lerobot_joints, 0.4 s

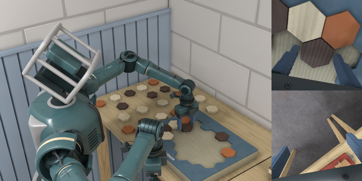R joints 116 66 -91 126 -68 102 -117, 331 -252 264, 0 0 -100, 0 100 0, 110. L joints 97 47 -114 78 98 -73 -31, 533 326 63, 0 1 -100, 87 50 0, 68. Torso joints 426. Base. Camera 274 -1179 1153, 2 86 -51, 100 -4 -4
{"right_j1.pos": 115.8, "right_j2.pos": 65.8, "right_j3.pos": -90.8, "right_j4.pos": 126.5, "right_j5.pos": -67.7, "right_j6.pos": 101.7, "right_j7.pos": -117.1, "right_grip.pos": 100, "left_j1.pos": 96.7, "left_j2.pos": 47.2, "left_j3.pos": -114.0, "left_j4.pos": 78.3, "left_j5.pos": 98.1, "left_j6.pos": -72.9, "left_j7.pos": -31.1, "left_grip.pos": 62, "t1.pos": 426.0, "forward.pos": 0.0, "left.pos": 0.0, "turn_left.pos": 0.0}

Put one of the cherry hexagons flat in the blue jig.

{"right_j1.pos": 115.7, "right_j2.pos": 65.9, "right_j3.pos": -90.8, "right_j4.pos": 126.5, "right_j5.pos": -67.8, "right_j6.pos": 101.6, "right_j7.pos": -117.1, "right_grip.pos": 100, "left_j1.pos": 101.5, "left_j2.pos": 56.6, "left_j3.pos": -116.7, "left_j4.pos": 88.7, "left_j5.pos": 96.5, "left_j6.pos": -73.9, "left_j7.pos": -21.9, "left_grip.pos": 62, "t1.pos": 426.4, "forward.pos": -0.1, "left.pos": 0.0, "turn_left.pos": 0.0}
